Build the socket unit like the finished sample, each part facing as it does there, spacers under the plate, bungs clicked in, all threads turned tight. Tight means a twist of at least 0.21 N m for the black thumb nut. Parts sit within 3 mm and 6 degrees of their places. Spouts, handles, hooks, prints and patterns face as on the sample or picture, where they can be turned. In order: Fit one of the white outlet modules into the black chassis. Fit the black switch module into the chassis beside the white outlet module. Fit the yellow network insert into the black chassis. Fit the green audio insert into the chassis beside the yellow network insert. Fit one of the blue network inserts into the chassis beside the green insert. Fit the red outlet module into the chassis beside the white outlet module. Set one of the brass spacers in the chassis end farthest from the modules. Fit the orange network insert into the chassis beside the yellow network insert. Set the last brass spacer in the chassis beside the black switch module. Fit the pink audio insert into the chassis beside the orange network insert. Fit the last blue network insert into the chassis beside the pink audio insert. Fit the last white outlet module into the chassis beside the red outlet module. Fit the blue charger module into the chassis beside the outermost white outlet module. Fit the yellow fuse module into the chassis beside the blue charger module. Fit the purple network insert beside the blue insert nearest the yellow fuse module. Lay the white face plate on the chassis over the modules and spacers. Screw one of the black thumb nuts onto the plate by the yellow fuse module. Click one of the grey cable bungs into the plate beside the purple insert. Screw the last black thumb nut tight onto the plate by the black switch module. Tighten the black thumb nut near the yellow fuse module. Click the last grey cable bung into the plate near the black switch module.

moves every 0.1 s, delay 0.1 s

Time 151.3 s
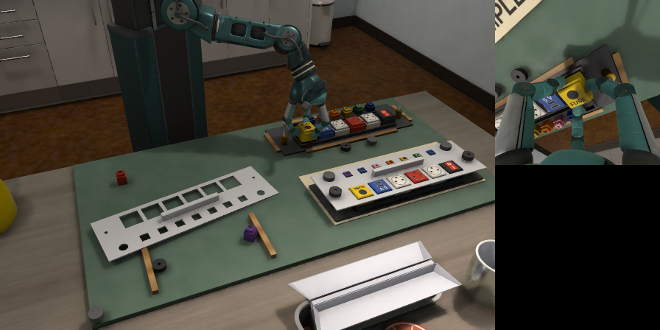C537 R537661500501600500423501564041t500470652i520511650m471516652e459584514

R499506500m533475479
R499508500t499527488i479489489m533475479
R500511500t499527488i479489489m533475479
R500515500t499527488i479489489m532476480
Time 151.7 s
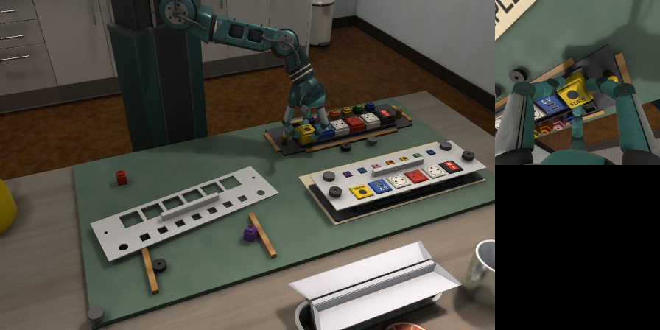C537 R536664500504600502423502564041t500470652i520511650m472516652e459584514

R500512501i479489489m532476480
R500508501i479489489m532476480
Ri476486485m533481482
R500507501500500501500
hold
